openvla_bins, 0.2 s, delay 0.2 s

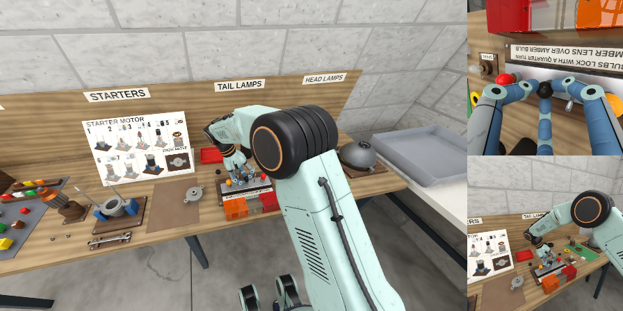R 53 99 682, 46 73 50, -84 17 51, 20, tips 0 -18 145, 16 9 146, -16 9 145. Base. Camera 615, 0 -72 -69

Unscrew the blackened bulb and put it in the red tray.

128 128 128 128 110 111 9 128 129 128 128 128 128 128 128 128 128 128 128
